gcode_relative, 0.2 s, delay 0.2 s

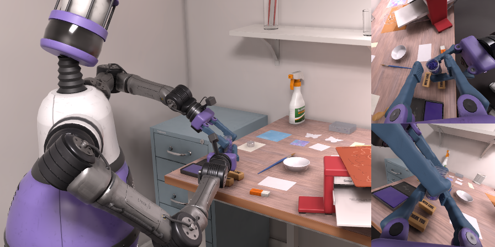R 471 294 122, 34 94 0, 94 -34 0, 18. L 468 290 158, 69 -40 -61, -50 -87 0, 49. Camera 249 -1396 769, 5 95 -31, 100 -7 -6

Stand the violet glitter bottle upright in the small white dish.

T1 G91 G1 X0.0 Y0.0 Z0.0 A0.0 B0.0 C0.0 S0.0
T2 G91 G1 X0.1 Y-0.2 Z-0.3 A0.0 B0.0 C0.0 S8.8
